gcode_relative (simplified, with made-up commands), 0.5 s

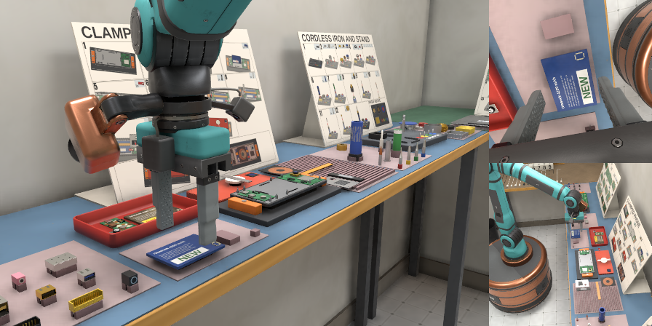R 490 -320 44, 0 -1 -100, -98 21 0, 64. Camera 179 99 248, 47 -85 -24, -88 -48 -1

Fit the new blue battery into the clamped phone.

G91 G1 X-0.9 Y0.5 Z-20.5
